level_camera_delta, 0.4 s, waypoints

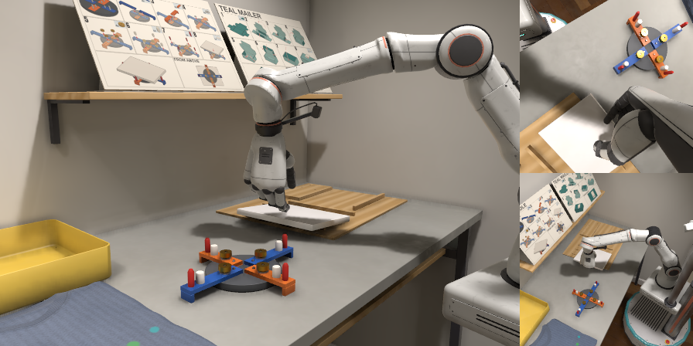R 74 251 1088, 29 64 71, -26 77 -59, 26, tips 21 34 177, 21 100 178, 9 61 106, -14 57 94, -30 56 85. Base. Camera 358, 0 18 98, 100 0 0

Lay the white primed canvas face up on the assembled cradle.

R479541468514494492499t500500500i500499500m500500500r500500500l500500500 B500500500
